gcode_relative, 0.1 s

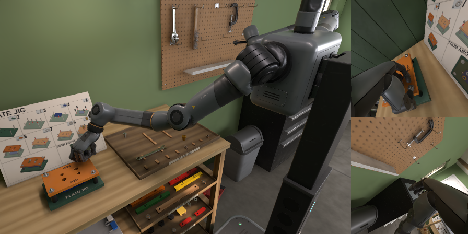R 475 -470 359, -5 -36 -93, 49 -82 29, 96, tips 17 -13 122, 29 106 123, 6 107 125, -18 107 121. L 554 621 74, 0 1 -100, 14 -99 -1, 10, tips 17 -28 107, 26 -64 108, 6 -44 74, -13 -40 66. Base. Camera -226 828 687, 64 -59 -49, -67 -74 1

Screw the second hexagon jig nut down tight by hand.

T2 G91 G1 X-0.5 Y0.1 Z0.0 A0.0 B0.0 C0.0 S9.3
T2 M100 (index) -0.2 1.0 1.0
